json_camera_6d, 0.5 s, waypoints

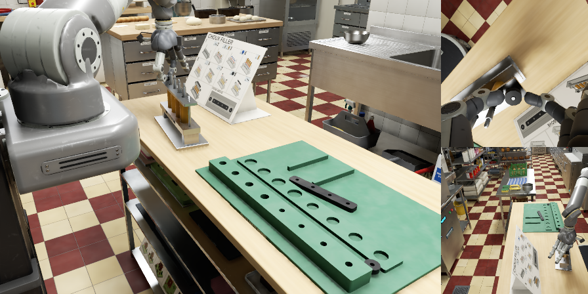R -193 -251 1375, 1 89 46, 28 -44 85, 33, tips 0 -29 158, 30 125 157, 0 27 160, -30 115 165. Base. Camera 1375, 0 -90 -44
{"arm": {"position": [-0.193, -0.251, 1.375], "rotation": [-0.959, -0.122, 0.254, 0.282, -0.440, 0.853], "gripper": 0.033, "thumb": [0.000, -0.029, 0.158], "index": [0.030, 0.125, 0.157], "middle": [0.000, 0.027, 0.160], "ring": [-0.030, 0.115, 0.165]}, "base": [0.000, 0.000, 0.000]}

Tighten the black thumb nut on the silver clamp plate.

{"arm": {"position": [-0.193, -0.250, 1.374], "rotation": [-0.952, -0.133, 0.277, 0.308, -0.436, 0.846], "gripper": 0.026, "thumb": [0.000, -0.026, 0.158], "index": [0.030, 0.124, 0.158], "middle": [0.000, 0.020, 0.158], "ring": [-0.030, 0.124, 0.158]}, "base": [0.000, 0.000, 0.000]}
